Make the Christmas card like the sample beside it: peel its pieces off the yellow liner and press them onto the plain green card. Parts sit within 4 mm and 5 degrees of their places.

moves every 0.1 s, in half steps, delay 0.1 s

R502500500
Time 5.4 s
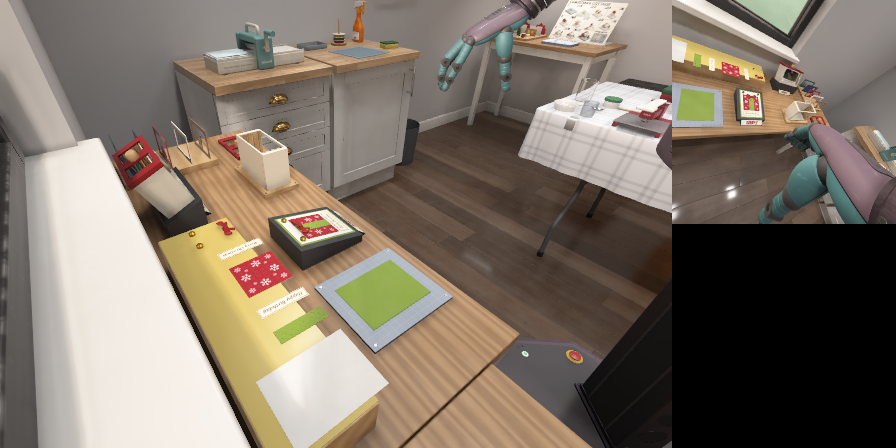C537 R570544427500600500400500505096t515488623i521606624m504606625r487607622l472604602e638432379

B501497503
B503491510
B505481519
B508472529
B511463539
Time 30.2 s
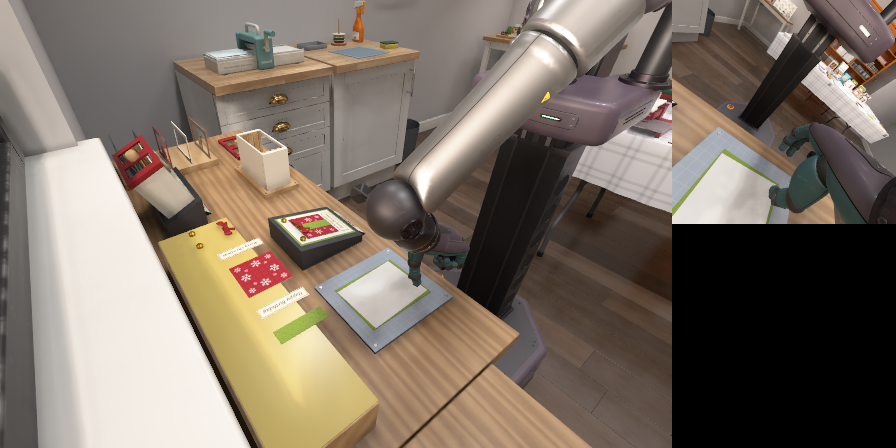C537 R546609365507600505578491562052t514514624i523581625m506581625r490540566l479539559e580496361

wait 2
Rt500497501i499503501m500495498
Rt500490502i497511502m499482489
Rt500482501i495516501m499469472
Rt500480499i494519498m500469458
Rt500485497i495513497m501483464
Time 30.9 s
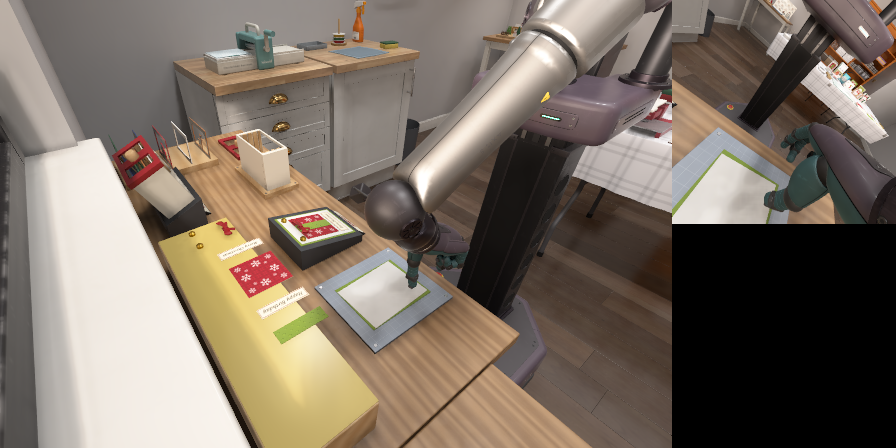C537 R546609365507600506578491562061t515499626i520596627m505555605r490540566l479539559e580496361

Ri498507498m501494479
Ri498502499m501499492
Rm500499496
R500498503t500510501i499495501
R495490504495500504500t500517501i500484501
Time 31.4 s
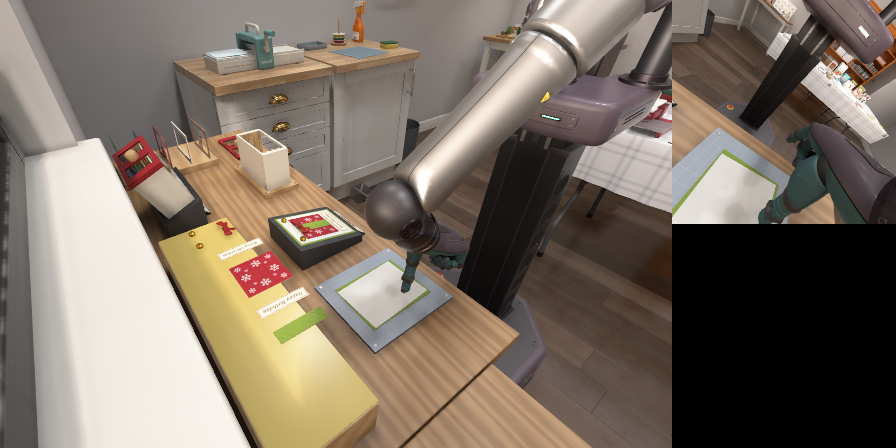C537 R546609365507600506578491562071t515488623i515605624m506544575r490540566l479539559e580496361

R490480503492500509500i500484501
R482462504485500517500t500513500i500487500
R475448504481500525500t500514500i500488500
R468438505478500530500t500515500i500487500
R461436505475500533500t500513500i500488500
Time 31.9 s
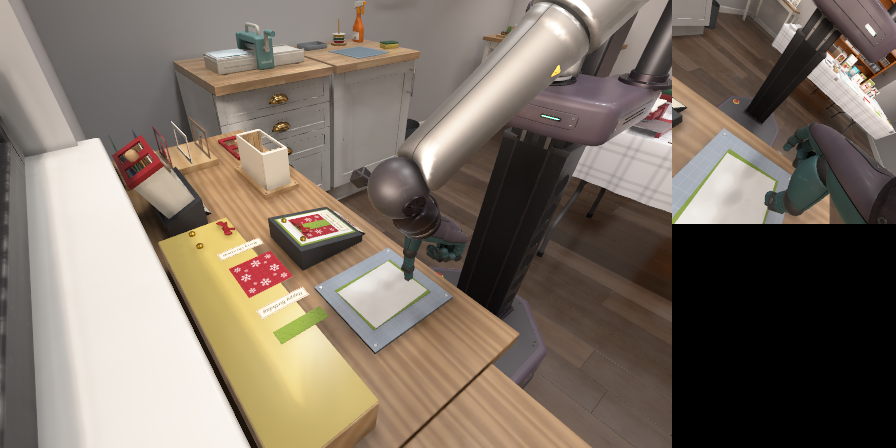C537 R542602365496600497578505562036t515512624i515582625m506543574r490540566l479539559e584485364

R445444505475502533500t500510500i500488500
R428458506475502533500t500508500i500495500
R408478503475500530500t500501500i500495500
R393492503477500529500t500502500i499497500
R383500503478500527500i500497500
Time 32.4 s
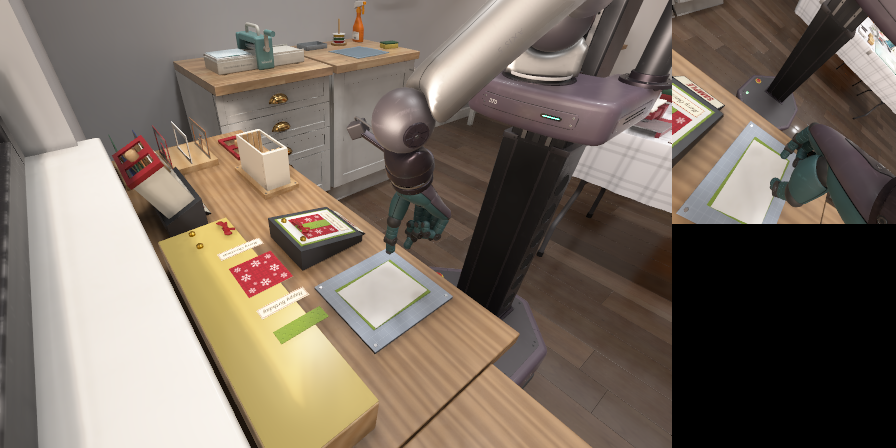C537 R526593365473594478574534558017t515524624i515570625m506543574r490540566l479539559e584475369

R380504503478502530500t501507499i501493499m500500498r500500498l500500499
R378504504478500530500t500501500i500497500m500501500r499500500l501500500
R380506503477500529500t500505499i500494499m500500499r500500499l500500499
R383504503478500527500t499498500i499502500m500500501r500500501l500500501
R392504501480500526500m500500501
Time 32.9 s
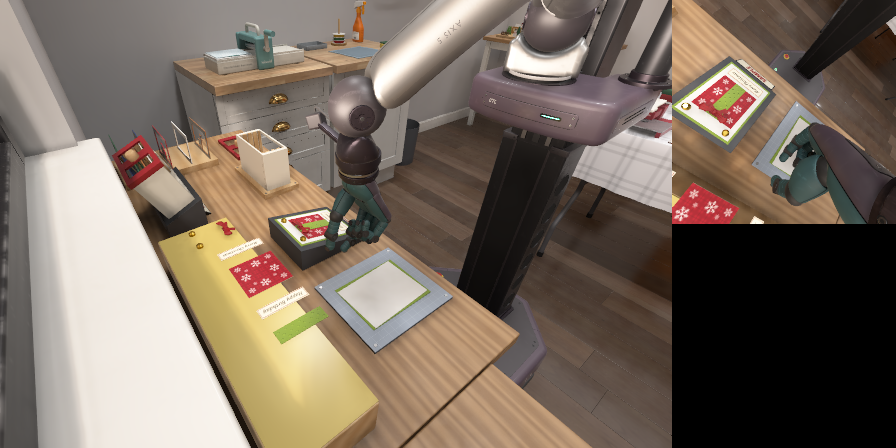C537 R499593364455581464564558550010t515528624i515564625m506543573r490540565l479539559e572478372

R414504501483500521500t500498501
R438502503487500516500
R467502503
hold
hold
